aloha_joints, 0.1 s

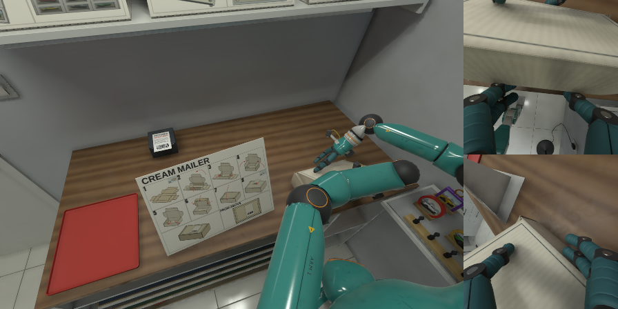R joints 72 69 -61 79 -57 70 -109, 533 -238 936, 1 61 -79, 59 -64 -49, 79, tips 0 -51 145, 12 47 147, -12 43 148. L joints 113 -11 -78 59 -103 84 8, 383 -269 940, 29 -2 -96, 7 -100 5, 73, tips 0 45 146, 12 -45 147, -12 -44 147. Torso joints 470. Base. Camera 142 257 1605, 62 -20 -76, -30 -95 1
[1.967, -0.188, -1.353, 1.026, -1.790, 1.464, 0.143, 0.58, 0.000, 0.045, 0.146, 0.012, -0.045, 0.147, -0.012, -0.044, 0.147, 1.258, 1.201, -1.057, 1.376, -1.001, 1.227, -1.896, 0.63, 0.000, -0.051, 0.145, 0.012, 0.047, 0.147, -0.012, 0.043, 0.148, 0.470, 0.000, 0.000, 0.000]

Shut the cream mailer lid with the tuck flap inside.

[1.969, -0.186, -1.340, 1.004, -1.775, 1.470, 0.116, 0.57, 0.000, 0.046, 0.146, 0.012, -0.043, 0.146, -0.012, -0.044, 0.147, 1.274, 1.232, -1.098, 1.500, -1.123, 1.136, -1.781, 0.60, 0.000, -0.048, 0.146, 0.012, 0.047, 0.147, -0.012, 0.044, 0.147, 0.469, 0.000, 0.000, 0.000]
